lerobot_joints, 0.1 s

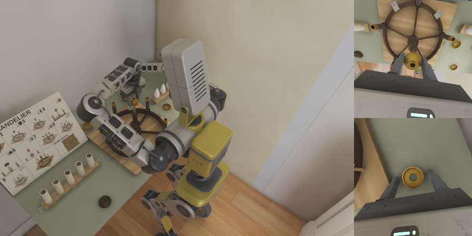R joints 86 20 -120 37 -35 60 -81, 621 -169 18, 9 47 -88, 98 -17 1, 76. L joints 123 15 -99 97 -58 87 73, 372 1 268, 0 0 -100, -9 -100 0, 43. Torso joints 331. Base. Camera -284 627 1147, 36 -57 -74, -79 -61 8
{"right_j1.pos": 86.4, "right_j2.pos": 20.4, "right_j3.pos": -120.3, "right_j4.pos": 36.9, "right_j5.pos": -35.2, "right_j6.pos": 60.3, "right_j7.pos": -80.6, "right_grip.pos": 69, "left_j1.pos": 123.3, "left_j2.pos": 14.8, "left_j3.pos": -99.3, "left_j4.pos": 96.7, "left_j5.pos": -58.1, "left_j6.pos": 86.7, "left_j7.pos": 73.3, "left_grip.pos": 39, "t1.pos": 331.1, "forward.pos": 0.0, "left.pos": 0.0, "turn_left.pos": 0.0}

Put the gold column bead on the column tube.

{"right_j1.pos": 86.4, "right_j2.pos": 20.4, "right_j3.pos": -120.3, "right_j4.pos": 36.9, "right_j5.pos": -35.2, "right_j6.pos": 60.3, "right_j7.pos": -80.6, "right_grip.pos": 69, "left_j1.pos": 121.5, "left_j2.pos": 14.9, "left_j3.pos": -100.7, "left_j4.pos": 98.7, "left_j5.pos": -60.2, "left_j6.pos": 84.1, "left_j7.pos": 74.4, "left_grip.pos": 30, "t1.pos": 331.1, "forward.pos": 0.1, "left.pos": 0.0, "turn_left.pos": 0.0}
